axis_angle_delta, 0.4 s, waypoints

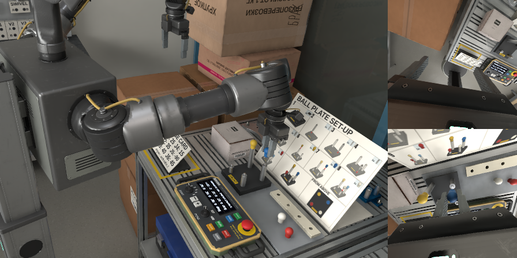R 630 -262 154, 0 0 -100, -20 -98 0, 23. L 551 189 376, 0 0 -100, 0 -100 0, 110. Base. Camera -219 -889 862, 54 65 -53, 79 -61 6

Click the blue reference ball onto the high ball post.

right position: 0.0 0.0 -1.3; rotation: 0.83 0.19 0.52 0.1; gripper: 0.0
left position: 0.0 0.0 0.0
base: 0.0 0.0 0.0
